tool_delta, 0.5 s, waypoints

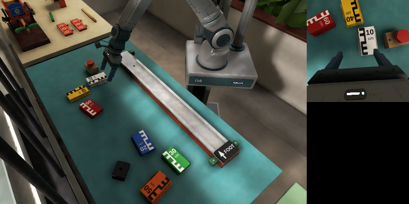R -243 725 825, -42 88 -23, -47 0 88, 90. Base. Camera 785, 0 75 66, 100 1 0

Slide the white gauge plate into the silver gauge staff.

R523536543502500495500 B500500500
